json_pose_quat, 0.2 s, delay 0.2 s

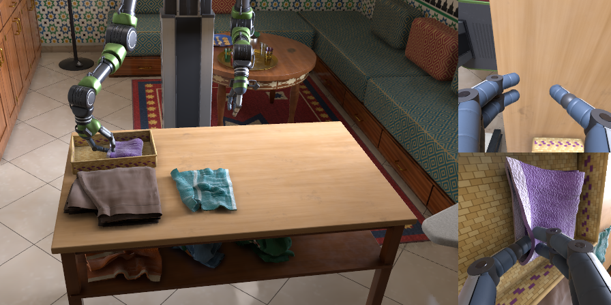R 538 -373 50, 2 62 -79, 3 79 62, 0, tips 0 -11 146, 12 5 148, -12 7 147. L 400 132 122, 0 -17 -99, 100 -1 0, 36, tips 0 27 145, 12 -27 146, -12 -26 146. Base. Camera 2204 -292 1036, -83 19 -52, 19 98 5
{"right": {"position": [0.538, -0.373, 0.050], "rotation": [0.002, 0.017, 0.945, 0.327], "gripper": 0.000, "thumb": [0.000, -0.011, 0.146], "index": [0.012, 0.005, 0.148], "middle": [-0.012, 0.007, 0.147]}, "left": {"position": [0.400, 0.132, 0.122], "rotation": [0.061, 0.708, 0.701, -0.061], "gripper": 0.036, "thumb": [0.000, 0.027, 0.145], "index": [0.012, -0.027, 0.146], "middle": [-0.012, -0.026, 0.146]}, "base": [0.000, 0.000, 0.000]}

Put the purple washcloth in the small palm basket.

{"right": {"position": [0.540, -0.373, 0.049], "rotation": [0.002, 0.015, 0.945, 0.326], "thumb": [0.000, -0.005, 0.144], "index": [0.012, 0.000, 0.146], "middle": [-0.012, 0.003, 0.146]}, "left": {"position": [0.401, 0.132, 0.122], "gripper": 0.037, "index": [0.012, -0.026, 0.146], "middle": [-0.012, -0.026, 0.147]}}
